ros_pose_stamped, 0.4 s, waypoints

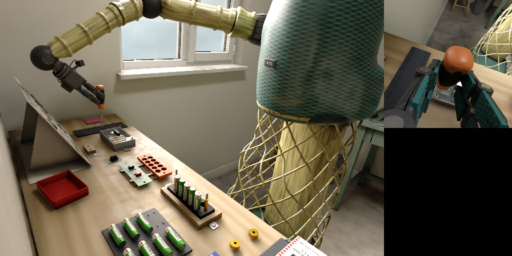R 807 -331 199, -69 -20 -70, -29 96 1, 32. Base. Camera 873 729 484, -41 -83 -38, -91 42 6
pose: {position: {x: 0.8070, y: -0.3314, z: 0.1987}, orientation: {x: 0.136, y: -0.911, z: 0.053, w: 0.386}}
gripper: {position: 0.0321}
base: {forward: 0.0000, left: 0.0000, turn_left: 0.000}

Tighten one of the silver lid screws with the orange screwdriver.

pose: {position: {x: 0.8048, y: -0.3424, z: 0.1923}, orientation: {x: -0.090, y: -0.917, z: -0.035, w: 0.386}}
gripper: {position: 0.0000}
